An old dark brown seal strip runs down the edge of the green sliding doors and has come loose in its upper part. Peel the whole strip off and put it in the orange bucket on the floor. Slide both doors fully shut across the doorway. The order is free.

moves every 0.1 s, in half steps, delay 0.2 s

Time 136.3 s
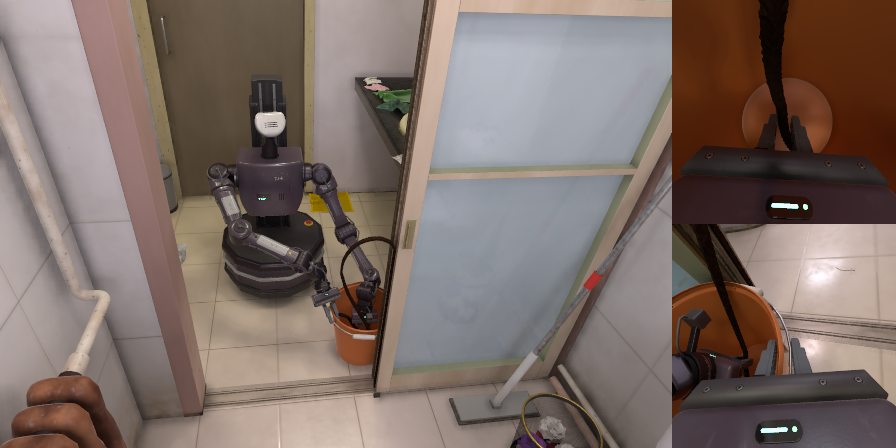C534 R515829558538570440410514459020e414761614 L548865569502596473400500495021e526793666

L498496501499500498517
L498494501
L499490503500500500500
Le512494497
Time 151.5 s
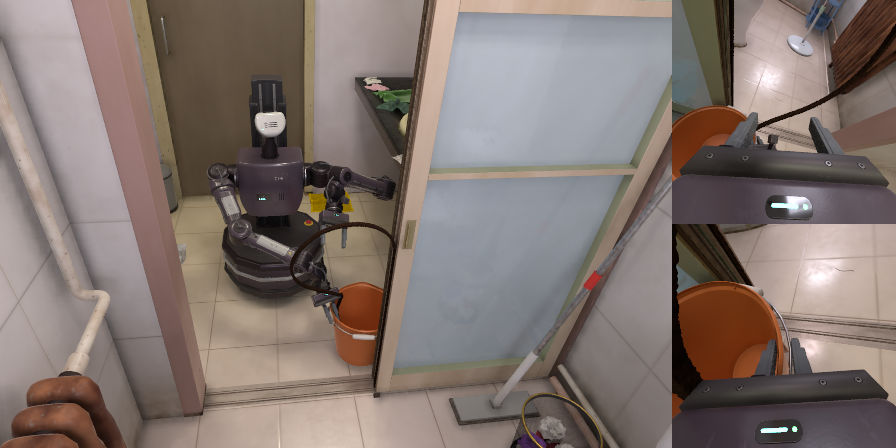C534 R515829558538570439409514460020e414761614 L508740569503554416409468476074e563730663

L467434426480486506497e465440444
L468442432482488505500e466442458
L474450443485488506500e466450465
L481462462489492505500e476470475
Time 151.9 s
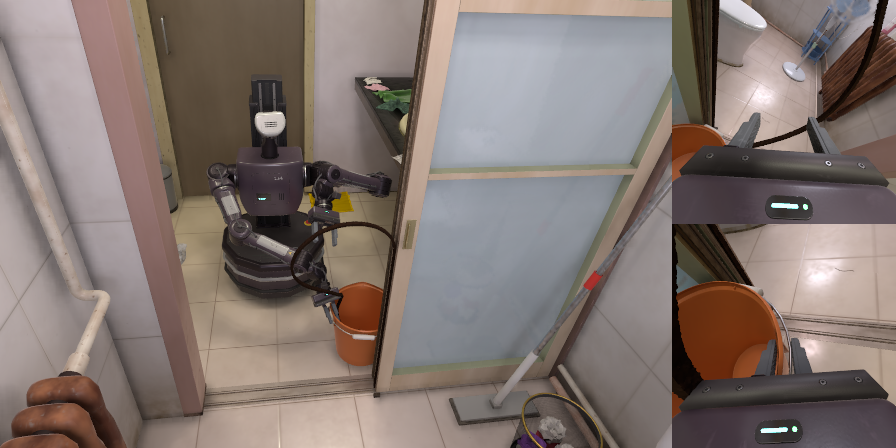C534 R515829557538570439409514460020e414761614 L501726553510542410414459471067e555717650

L487476477494496502500
L493488490
hold
L499498503498500501500
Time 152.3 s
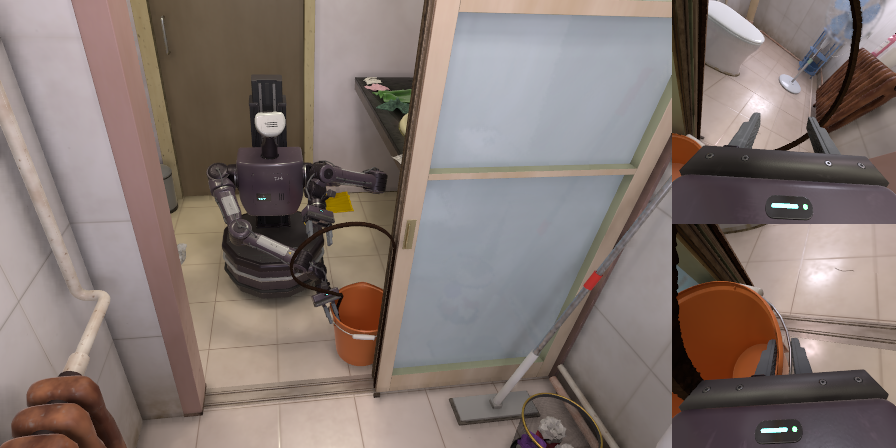C534 R515829557538570439409514460020e414761614 L498720547513538408416456470067e551712646

hold
hold
hold
hold
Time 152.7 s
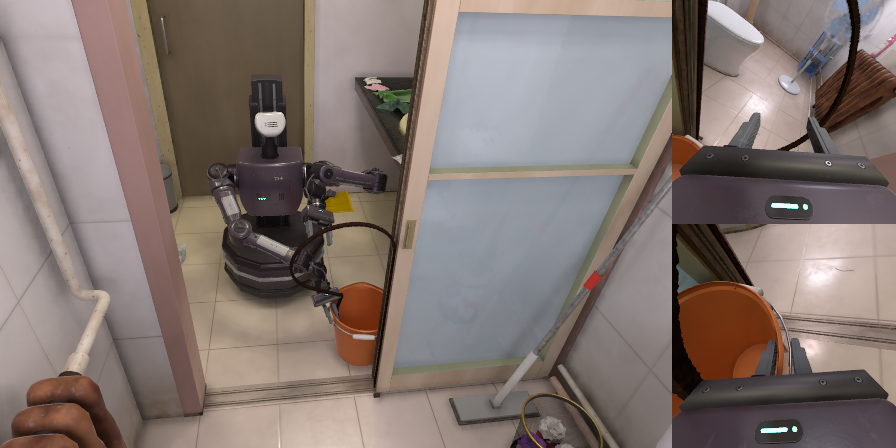C534 R515829557538570439409514460020e414761614 L499720547513537408416455470067e552712646

hold
hold
L498498501
hold
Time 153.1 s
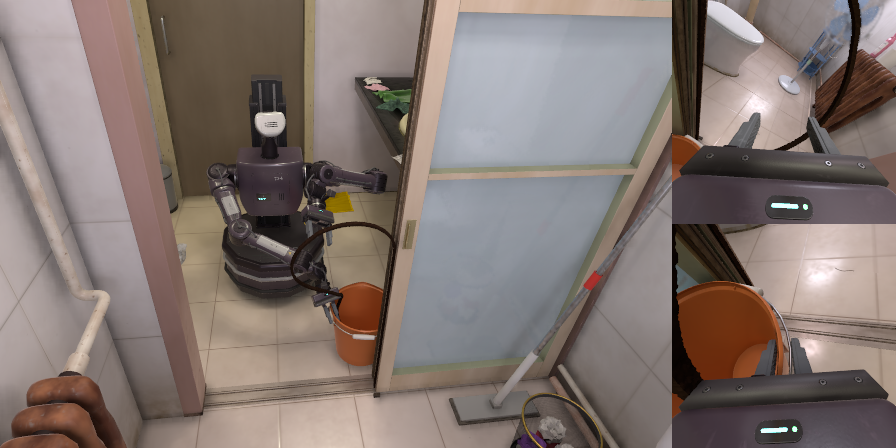C534 R515829557538570439409514460020e414761614 L499720547513537408416455470067e552712646

hold
hold
hold
hold
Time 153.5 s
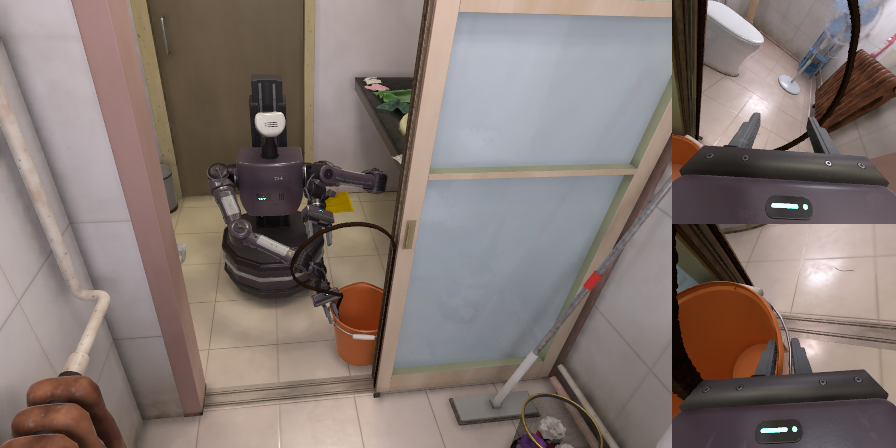C534 R515829557538570439409514460020e414761614 L499720547513537408416455470067e552712646

hold
hold
hold
hold
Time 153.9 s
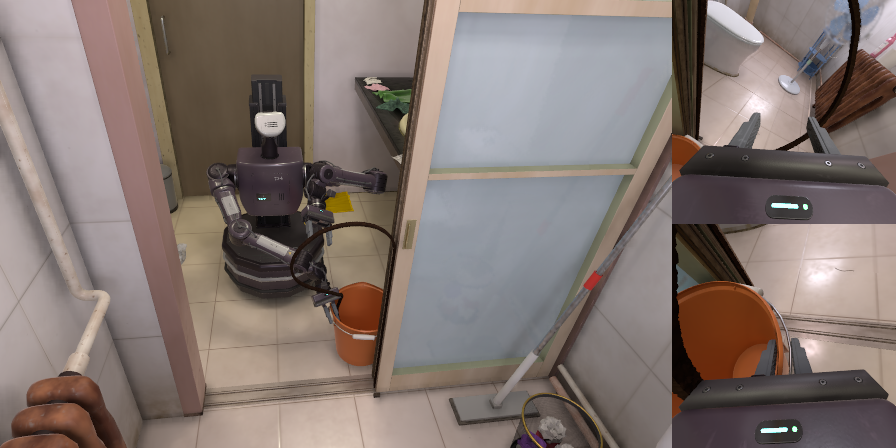C534 R515829557537570439409514460020e414761614 L499720547513537408416455470067e552712646

hold
hold
hold
hold
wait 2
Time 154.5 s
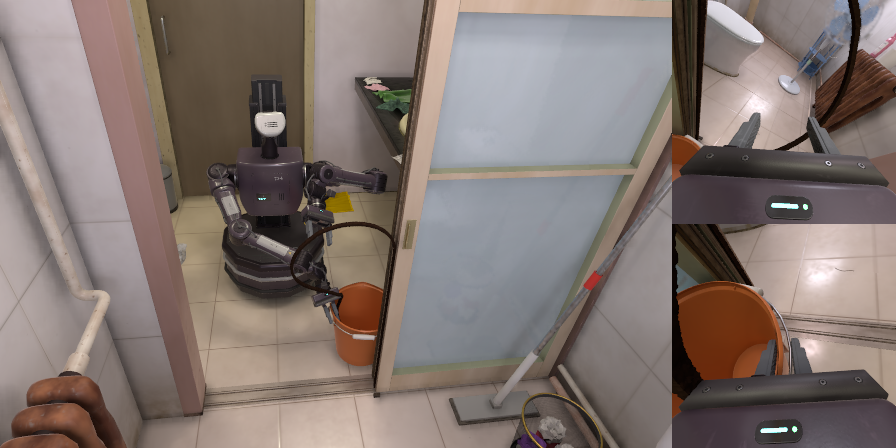C534 R515829557537570439409514460020e414761614 L499720547513537408416455470067e552712646

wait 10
L492494496499502498500
L484490487499504496500
L472484476497508492500
L460476466495512489500
L451472456495514486500
L445468450495516486500
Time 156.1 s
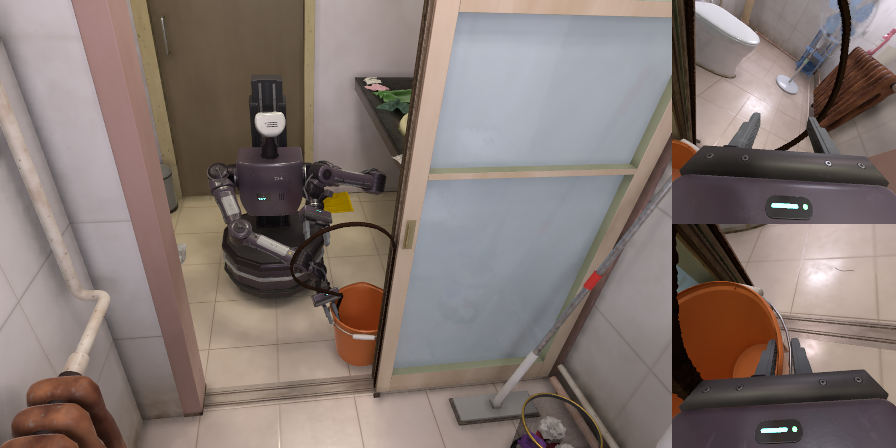C534 R515829557537570439409514460020e414761614 L494718543510536407413458474067e548711643

L446472449495516486500
L456478450495514489500
L469488451497510492500
L482498452497506495500
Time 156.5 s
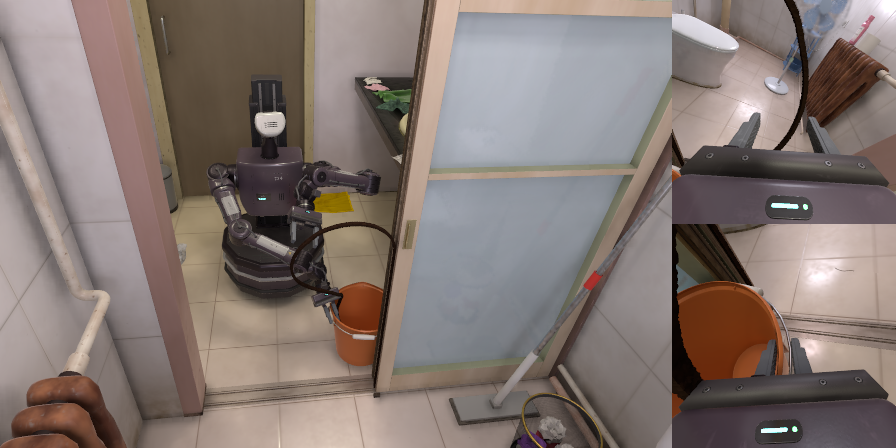C534 R515829557537570439409514460020e414761614 L483713532503532405407467486067e541709636

L492508452
L497512453
L498512458500500500500e481500486
L500510464
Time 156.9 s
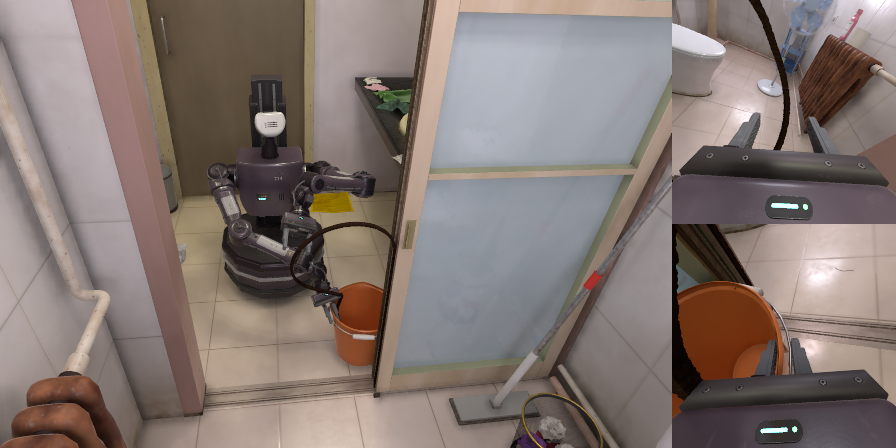C534 R515829557537570439409514460020e414761614 L480713521500531405405470490067e537710632

L499506477
L498504487
L498500494
hold
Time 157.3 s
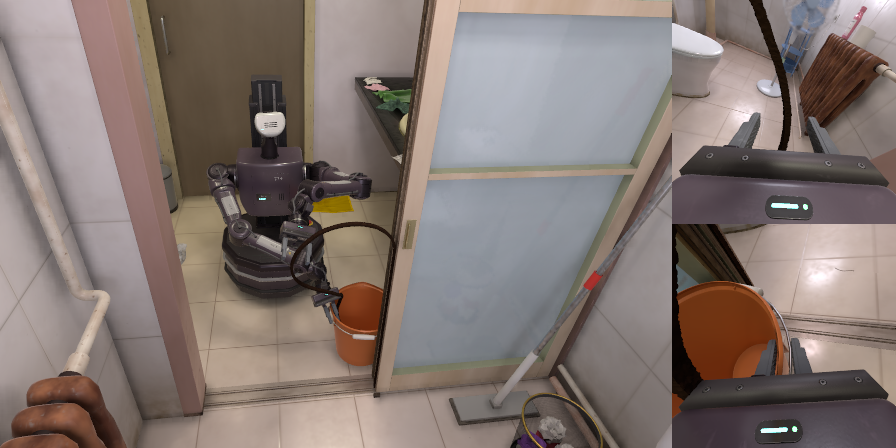C534 R515829557537570439409514460020e414761614 L480715513501531405405470490067e534710630

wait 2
L498498501500500500460
L498498501500500500460
L497498502500500500460
hold
L498498501500500500460
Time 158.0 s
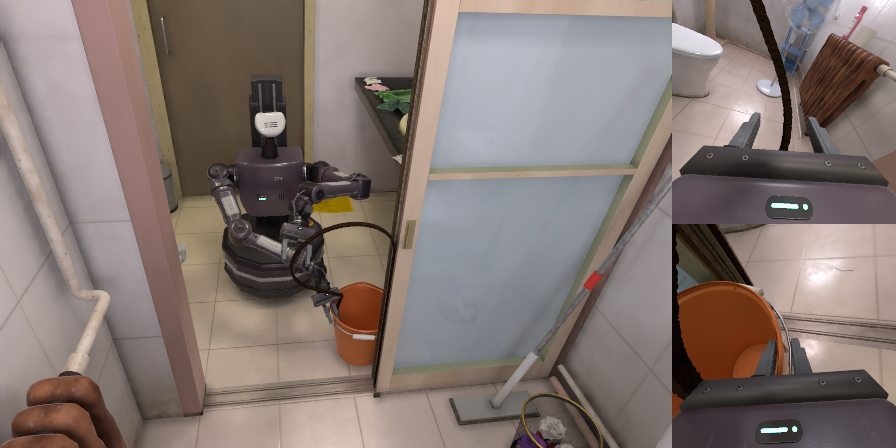C534 R515829557537570439409514460020e414761614 L480716513500531405405469490067e534710630

L499498503500500500460
L499498503500500500469
hold
hold
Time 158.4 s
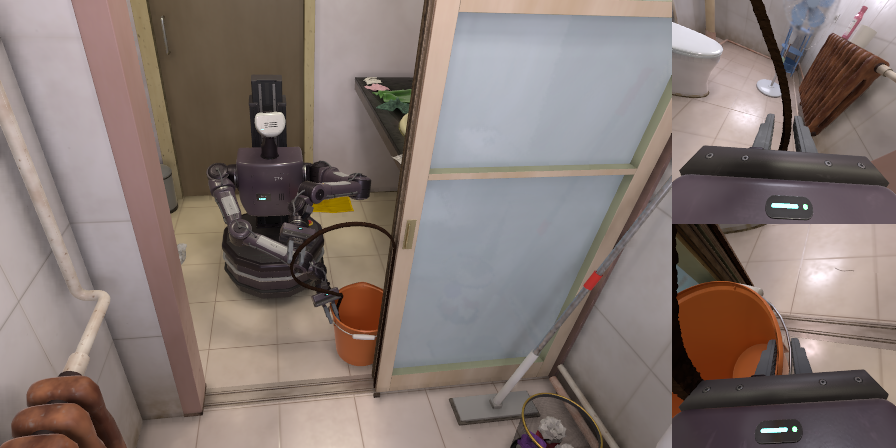C534 R515829557537570439409514460020e414761614 L480716513500531405405469490027e534710630

hold
hold
hold
hold
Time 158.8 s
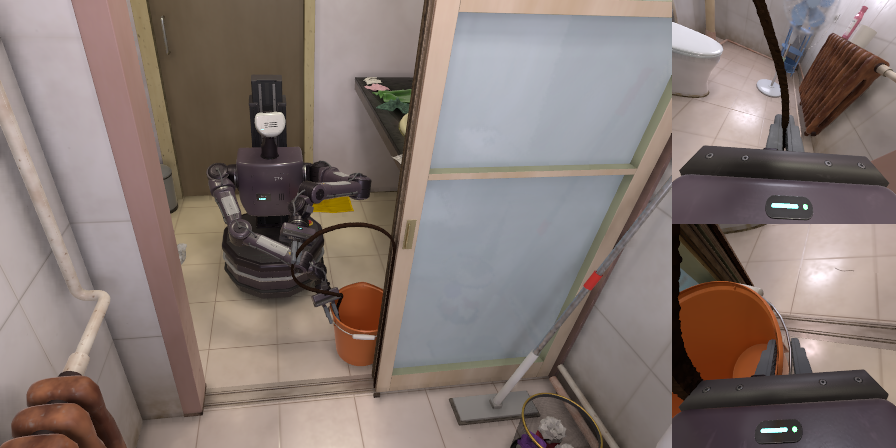C534 R515829557537570439409514460020e414761614 L480716513500531405405469490004e534710630

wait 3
Le499526491
L496498501e496550483
Le492562481
L498498501e490566485
Le487564487
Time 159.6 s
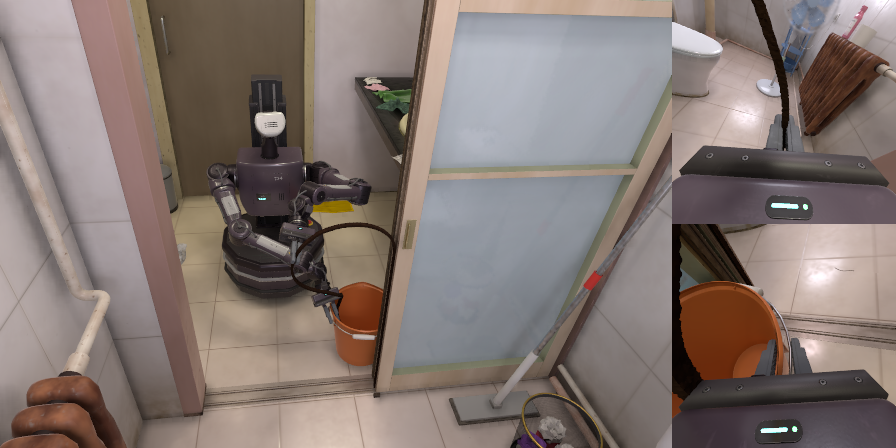C534 R515829558538570439409514460020e414761614 L479716513500531405405469490004e533719627

Le483564485
Le478566486
Le475564488
Le472562490
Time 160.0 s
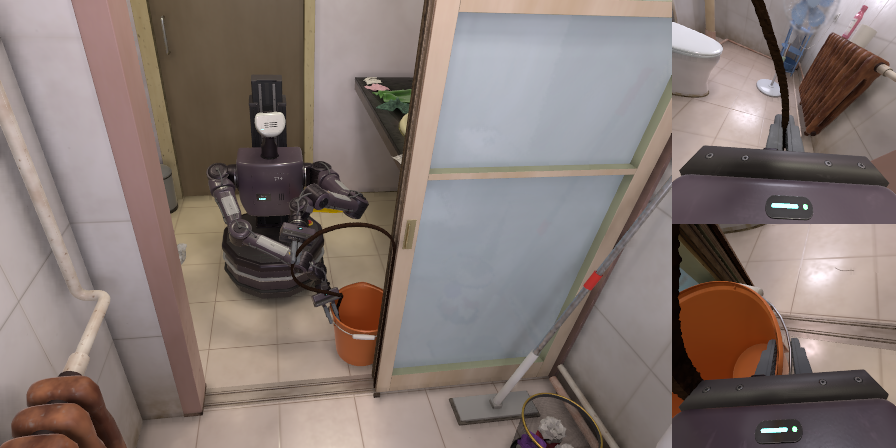C534 R515829557537570440409514460020e414761614 L480716513500531405405469490004e529732624

L498496501e466562492
Le465558495
Le464554497
Le463548499
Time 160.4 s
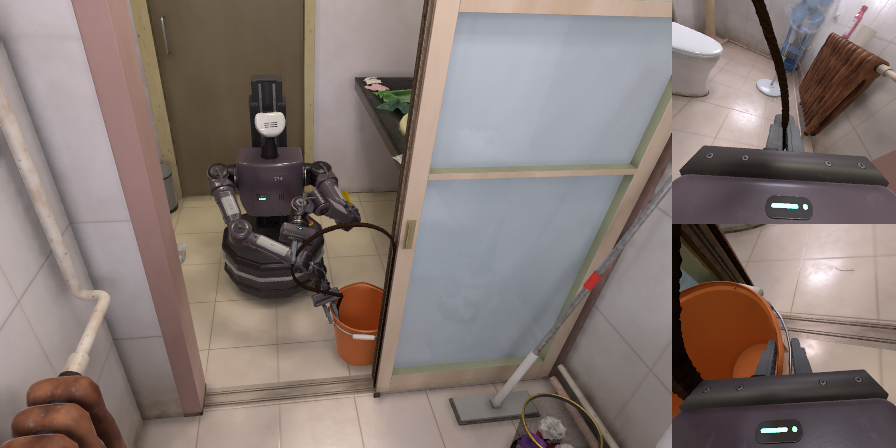C534 R515829557537570440409514460020e414761614 L480716513500531405405469490004e522746623

L498498501e461544500
Le462542501
L499498503e473532504
Le489514502
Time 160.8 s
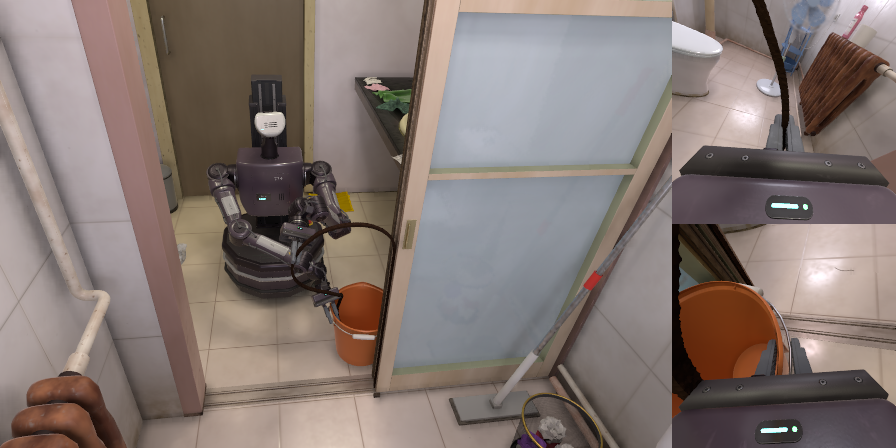C534 R515829557538570440409514460020e414761614 L480716513500531405405469490004e513756622

hold
hold
hold
hold
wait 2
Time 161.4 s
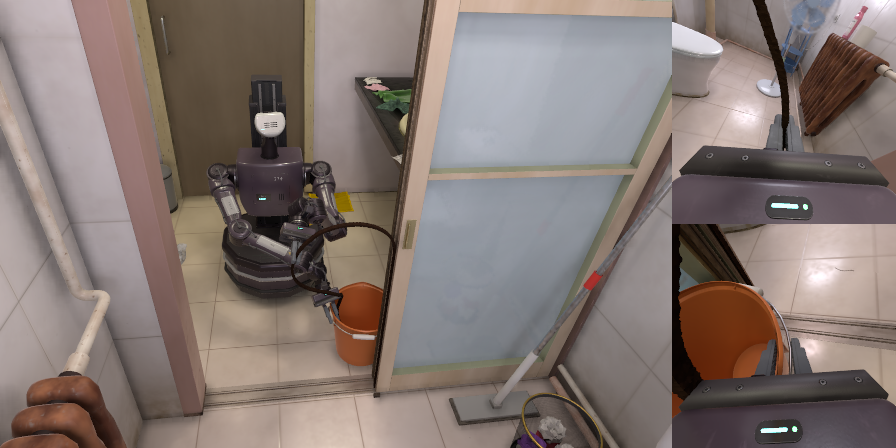C534 R515829557538570440409514460020e414761614 L480716513500531405405469490004e511757623

hold
L506494508499500498500
L516488516499498496500
L529480529499494496500
L540474541498492494500
L549466551499492491500
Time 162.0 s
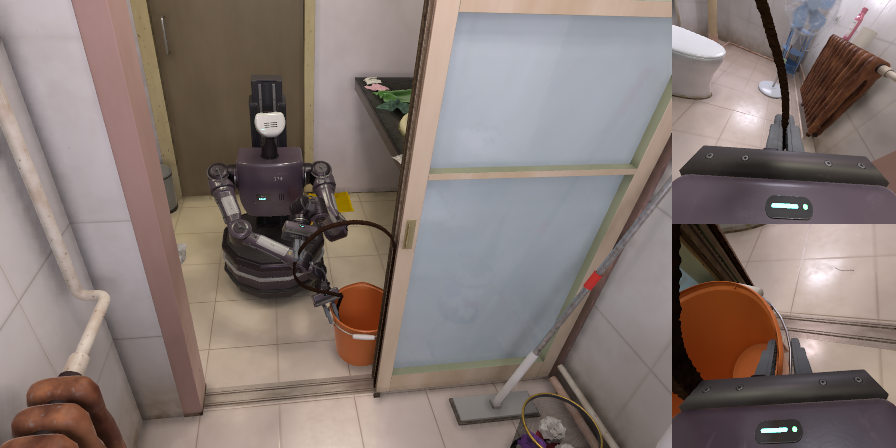C534 R515829557538570440409514460020e414761614 L484713516503530405405471488004e513758623

L557464556498490489500
L559462559498490489500
L560460561498488489500
L560460561499488491500
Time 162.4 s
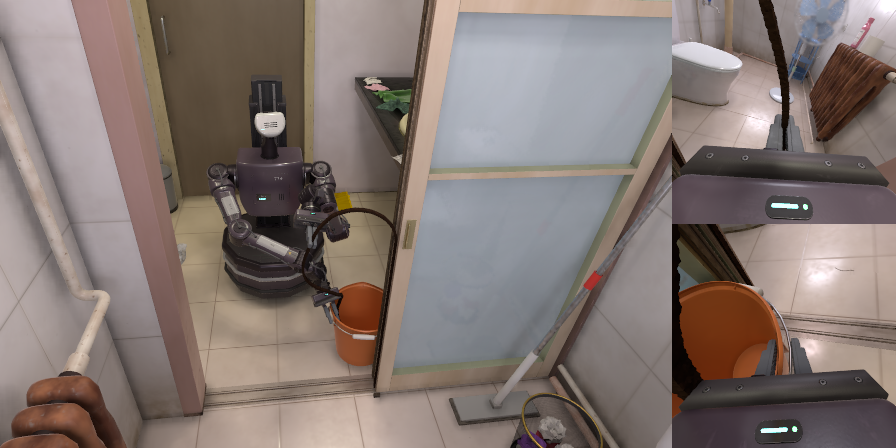C534 R515829557538570440409514460020e414761614 L496706528511528405404477482004e514761625

L560462561499488491500
L563464557499490488500
L565468553499490488500
L571474548500490490500
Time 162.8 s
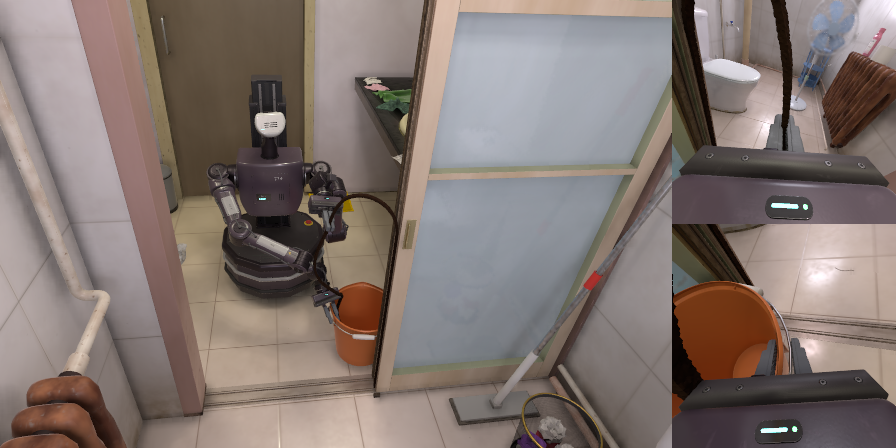C534 R515829557538570440409514460020e414761614 L510698541521525405404484475004e510761624

L579482541502490492500
L583490533502490492500
L585496529503492491500
L587496528503492491500
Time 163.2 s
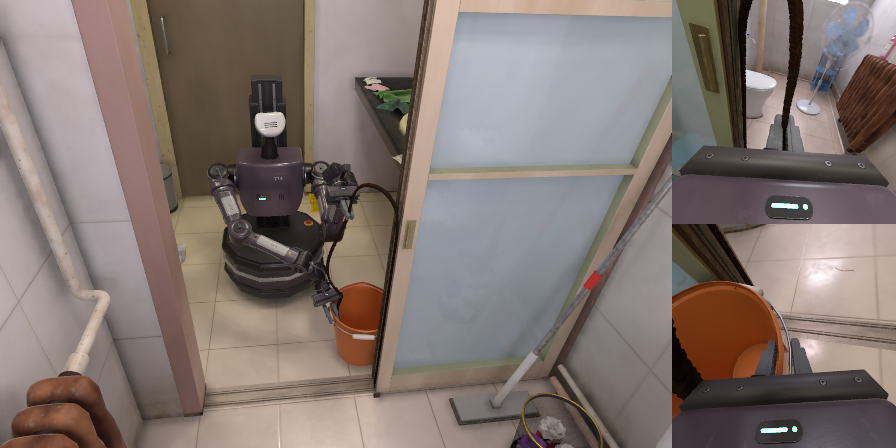C534 R515829558538570439409514460020e414761614 L527695549529524407406491468004e509761624

L587496528502492492500
L578496527502492492500e531504510
L566498523502494492500
L544498516501494494500
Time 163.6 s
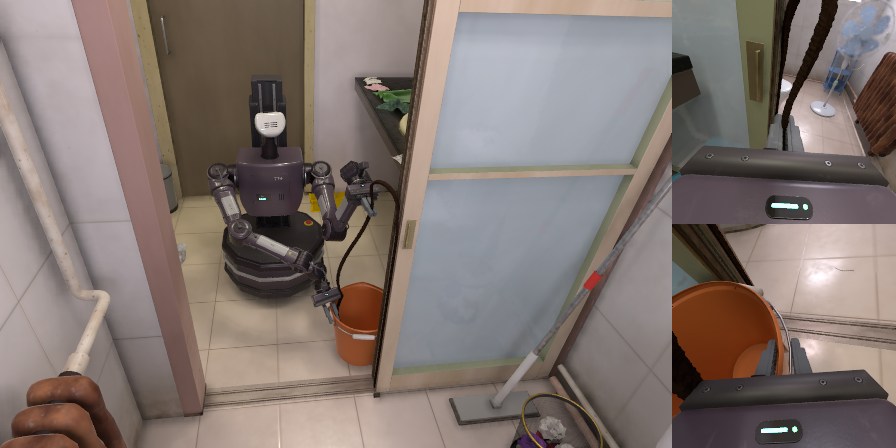C534 R515829558538570439409514460020e414761614 L546694555535524409407497464004e512760624

L527496511501496497500
L512496507
hold
hold
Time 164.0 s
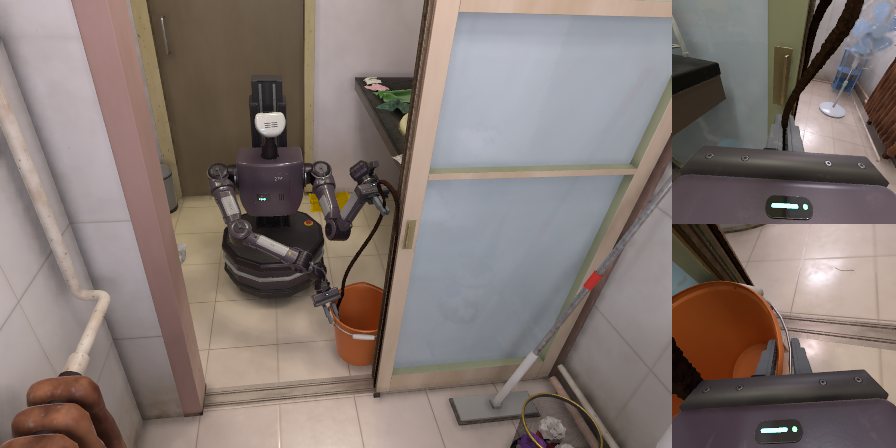C534 R515829557538570440409514460020e414761614 L554694557537524410408500461004e515760625

hold
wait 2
L504494502502496499500
L511488502502492499500
L521480505499488498500
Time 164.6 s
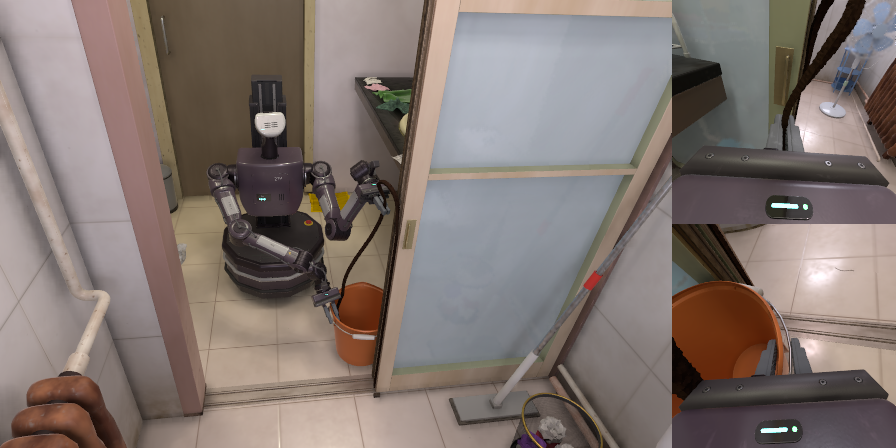C534 R515829557537570440409514460020e414761614 L554694557538524411408500461004e516759625

L529474507497484499500
L537470509500478500500
L543466510500476500500
L540466509499476498500
